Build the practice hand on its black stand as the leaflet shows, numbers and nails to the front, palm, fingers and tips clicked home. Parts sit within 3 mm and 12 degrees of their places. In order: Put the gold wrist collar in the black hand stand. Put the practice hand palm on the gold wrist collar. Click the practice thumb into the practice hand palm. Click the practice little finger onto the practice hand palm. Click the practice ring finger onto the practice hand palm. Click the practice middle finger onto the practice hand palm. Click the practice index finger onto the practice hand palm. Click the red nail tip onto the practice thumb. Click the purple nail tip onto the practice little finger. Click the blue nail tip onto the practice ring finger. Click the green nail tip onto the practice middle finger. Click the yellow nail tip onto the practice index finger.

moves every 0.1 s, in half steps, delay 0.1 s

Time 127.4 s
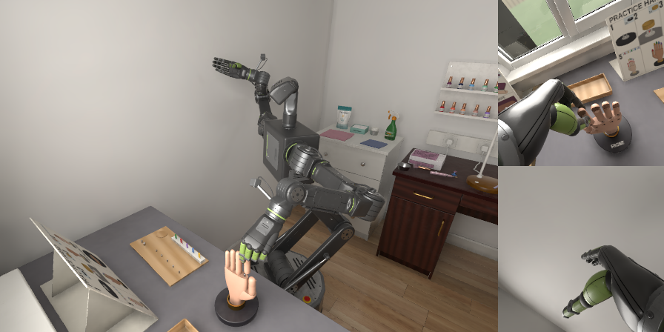C525 R470530615425472440441487580096t515488623i521606624m504606625r487607622l472604602e524585688 L499642401476596512557504582004t516468624i516441626m507455563r489457556l478458551e593621438

Lt500493498
L498498500
hold
hold
L494500503496504501500
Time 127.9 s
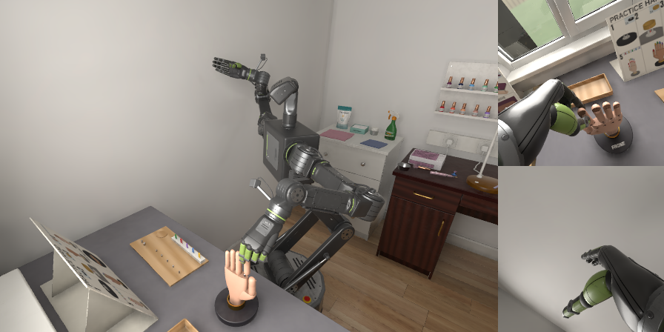C525 R470530615425472440441487580096t515488623i521606624m504606625r487607622l472604602e524585688 L499642401476596512557504582005t516468624i516441626m507455563r489457556l478458551e593621438

L491502506494508501500
L491502508494508501500
L493504505496508503500
L494506503
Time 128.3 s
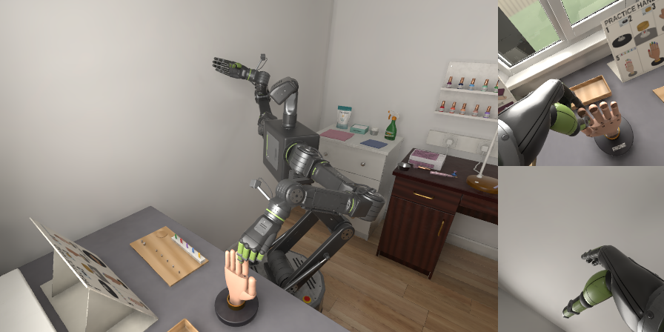C525 R470530615425472440441487580096t515488623i521606624m504606625r487607622l472604602e524585688 L497643402476597509561508578005t516468624i516441626m507455563r489457556l478458551e593622438

L496508501
L498508500
L498508500
L498508502
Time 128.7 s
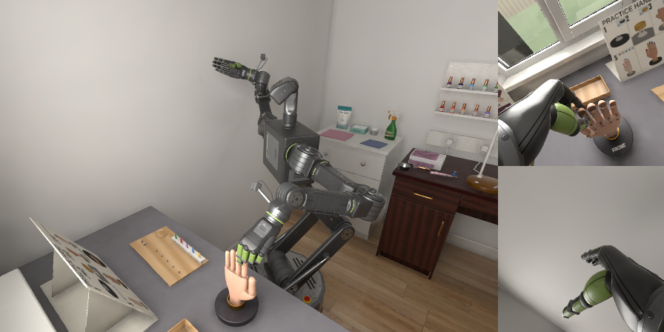C525 R470530615425472440441487580096t515488623i521606624m504606625r487607622l472604602e524585688 L497645402475596510563509578005t516468624i516441626m507455563r489457556l478458551e594622439

L498508502
L498508500
L498498500t499492498i501509497m499500501
Lt500490497i502511496
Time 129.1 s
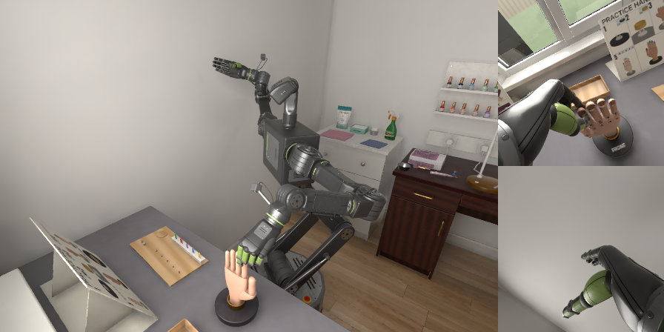C525 R470530615425472440441487580096t515488623i521606624m504606625r487607622l472604602e524585688 L497646402475596509562509578005t516468624i516441626m507455563r489457556l478458551e595622439

L496500501
Lm500500499
hold
hold
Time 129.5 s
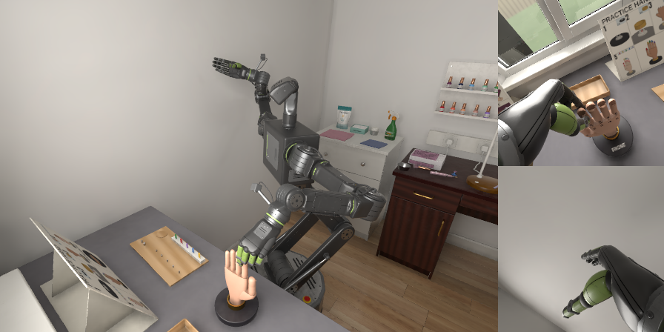C525 R470530615425472440441487580096t515488623i521606624m504606625r487607622l472604602e524585688 L497646402475596510563509578004t516468624i516442625m506455563r489457556l478458551e594622439

Li501509497
L496504501t500492498i501507498
L496508501m500500501
L498510500i501509498
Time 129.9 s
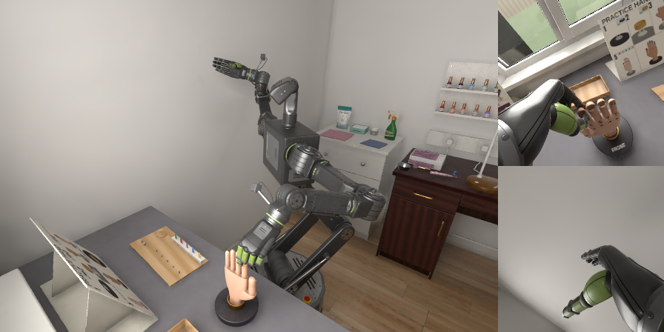C525 R470530615425472440441487580096t515488623i521606624m504606625r487607622l472604602e524585688 L497646402475596509562509578005t516468624i516441626m506455563r489457556l478458551e594622439

L498514498500500498500t500490497i501511496
Lt500488497i502513496
Lt501487496i503514495m500499500
Lt501485495i503516494
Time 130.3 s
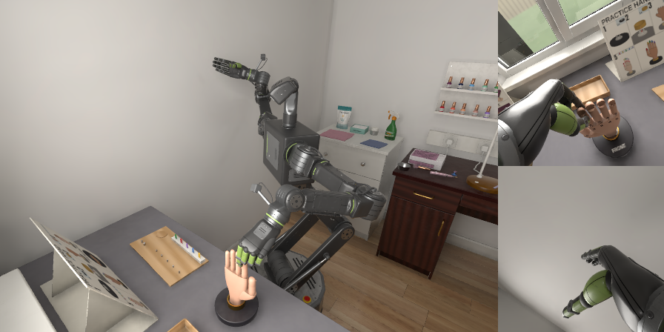C525 R470530616425472440441487580096t515488623i521606624m504606625r487607622l472604602e524585688 L497646402475596509563509577004t516467624i516441626m506455563r489457556l478458551e594622439

L500512500t501484495i503517493
L500512500t500484495
L500516498
L500520498
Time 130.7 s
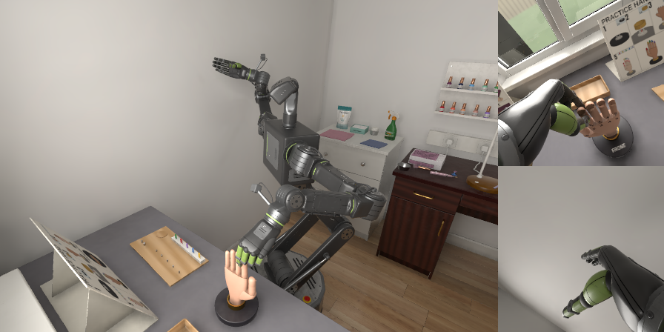C525 R470530616425472440441487580096t515488623i521606624m504606625r487607622l472604602e524585688 L497647402474596509563510577004t516467624i517441625m506455563r489457556l478458551e595622439

L500522498
L500526498
hold
L497502496502500498500
